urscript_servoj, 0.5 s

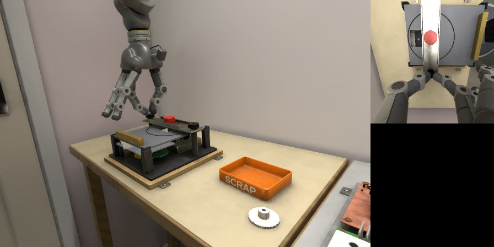R joints 24 24 39 100 -38 74 -164, 583 64 924, 0 -2 -100, -96 26 0, 3, tips 0 -15 176, 30 108 169, 0 11 178, -30 110 169. Torso joints 625. Camera 138 -383 1028, 79 56 -25, 57 -82 -7
servoj([0.4120, 0.4165, 0.6807, 1.7471, -0.6669, 1.2831, -2.8583])
rq_move(250)
set_thumb([0.000, -0.015, 0.176])
set_index([0.030, 0.108, 0.169])
set_middle([0.000, 0.011, 0.178])
set_ring([-0.030, 0.110, 0.169])
set_torso([0.625])

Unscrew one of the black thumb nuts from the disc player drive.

servoj([0.2725, 0.3913, 0.5082, 1.7349, -0.5881, 1.2745, -1.9830])
rq_move(233)
set_thumb([0.000, -0.020, 0.176])
set_index([0.030, 0.124, 0.157])
set_middle([0.000, 0.017, 0.178])
set_ring([-0.030, 0.124, 0.158])
